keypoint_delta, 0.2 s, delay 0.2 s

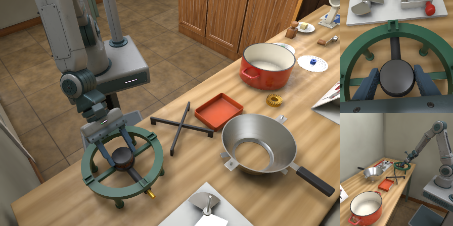R -156 562 366, 42 76 -49, -76 0 -65, 58. Camera 657, -3 73 68, 100 4 0

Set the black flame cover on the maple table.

R500494500492500493508500507
